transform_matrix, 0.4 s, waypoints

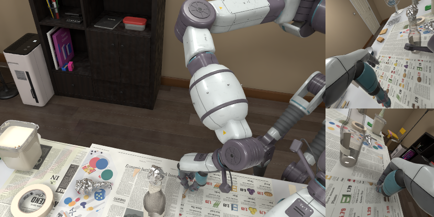R 742 -18 33, 0 1 -100, 38 -93 -1, 0, tips 22 48 153, 25 68 155, 9 54 93. L 764 248 174, 0 0 -100, -100 0 0, 119, tips 21 13 152, 30 -130 154, 6 -130 154. Camera 1120 289 766, -47 -60 -65, -81 58 5
right matrix: 0.927 0.376 0.004 0.742 0.375 -0.927 0.013 -0.018 0.008 -0.010 -1.000 0.033; gripper: 0.000; thumb: 0.022 0.048 0.153; index: 0.025 0.068 0.155; middle: 0.009 0.054 0.093
left matrix: 0.000 -1.000 0.000 0.764 -1.000 0.000 0.000 0.248 0.000 0.000 -1.000 0.174; gripper: 0.119; thumb: 0.021 0.013 0.152; index: 0.030 -0.130 0.154; middle: 0.006 -0.130 0.154

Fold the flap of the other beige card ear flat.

right matrix: 0.927 0.375 0.005 0.739 0.375 -0.927 0.013 -0.012 0.009 -0.011 -1.000 0.023; gripper: 0.001; thumb: 0.022 0.053 0.152; index: 0.025 0.062 0.154; middle: 0.009 0.054 0.090
